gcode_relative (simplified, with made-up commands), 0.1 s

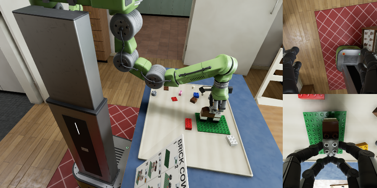R 87 -663 967, 3 -15 -99, 98 20 0, 25, tips 18 -18 146, 18 22 146, -18 5 146, -18 -4 147. L 490 358 997, 0 0 -100, 0 -100 0, 126, tips 18 74 147, 18 -74 147, -18 -74 147, -18 74 147. Base. Camera -614 -493 1580, 72 23 -65, 32 -95 1

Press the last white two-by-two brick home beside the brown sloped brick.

T1 G91 G1 X-0.6 Y-0.5 Z-1.4 A0.0 B0.0 C0.0 S9.8
